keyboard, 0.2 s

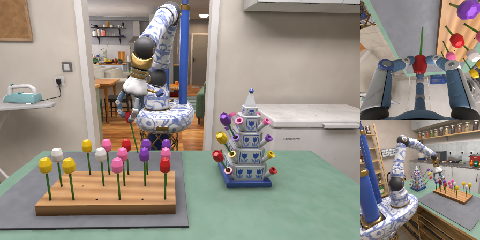R -184 227 809, -25 97 2, -55 -13 -82, 27, tips 0 -21 146, 18 11 146, -19 11 146. Base. Camera 452, 0 28 96, 100 -1 0

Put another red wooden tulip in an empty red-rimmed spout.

> d46 f3 w14 k3 e4 l5 x15
